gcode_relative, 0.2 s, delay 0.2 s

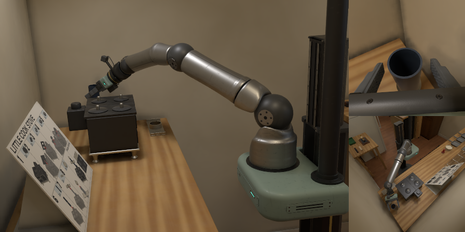R 624 -643 164, 75 -34 -57, -41 -91 0, 80. Base. Camera 481 1194 606, -11 -95 -30, -99 13 -5

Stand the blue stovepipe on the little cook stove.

G91 G1 X0.3 Y0.1 Z2.8 A0.0 B0.0 C0.0 S34.5
